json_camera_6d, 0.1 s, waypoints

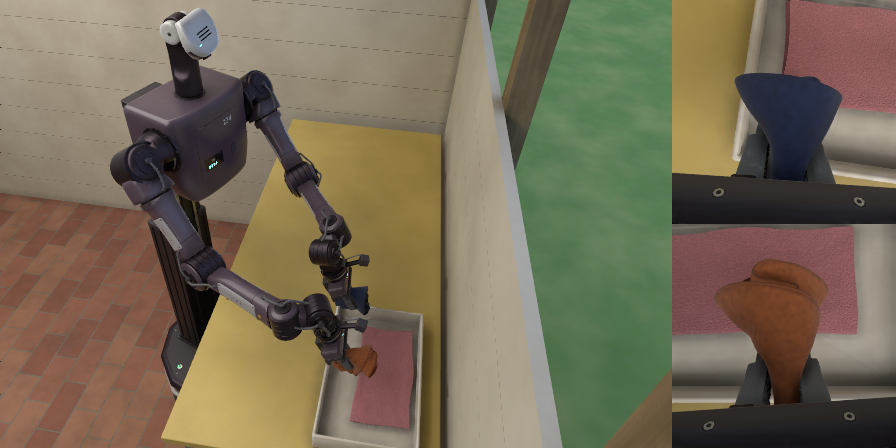R 32 349 1312, 36 70 61, -8 68 -73, 19. L 46 220 1451, 36 71 61, -8 67 -73, 21. Base. Camera 1280, 3 -74 -68
{"right": {"position": [0.032, 0.349, 1.312], "rotation": [0.929, -0.212, -0.303, -0.083, 0.679, -0.730], "gripper": 0.019}, "left": {"position": [0.046, 0.220, 1.451], "rotation": [0.928, -0.217, -0.304, -0.083, 0.675, -0.733], "gripper": 0.021}, "base": [0.000, 0.000, 0.000]}

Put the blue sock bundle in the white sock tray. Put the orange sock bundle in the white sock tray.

{"right": {"position": [0.032, 0.348, 1.311], "rotation": [0.929, -0.207, -0.308, -0.093, 0.675, -0.732], "gripper": 0.011}, "left": {"position": [0.046, 0.219, 1.452], "rotation": [0.927, -0.217, -0.307, -0.087, 0.671, -0.737], "gripper": 0.013}, "base": [0.003, -0.004, -0.077]}
